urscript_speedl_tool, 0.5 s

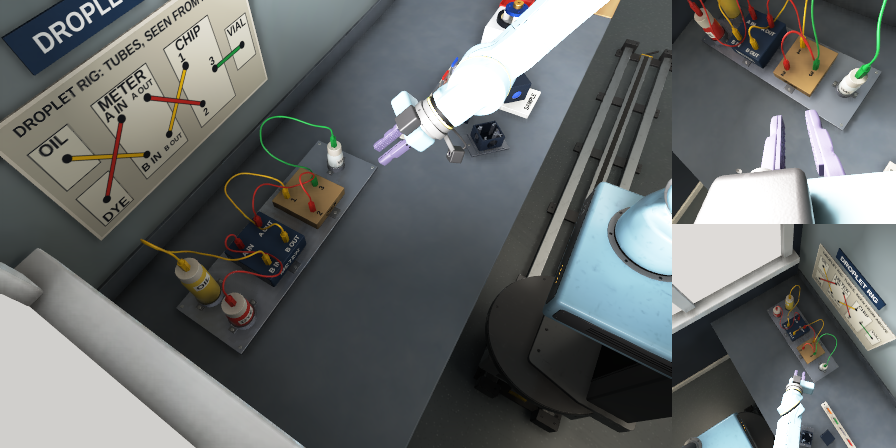R 54 533 459, -72 67 -14, -20 0 98, 22. Camera 1545, -5 85 52, 100 6 0

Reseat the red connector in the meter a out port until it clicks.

speedl(in_tool([0.116, -0.010, 0.054, 0.03, 0.13, -0.12]), a=5)
rq_move(176)
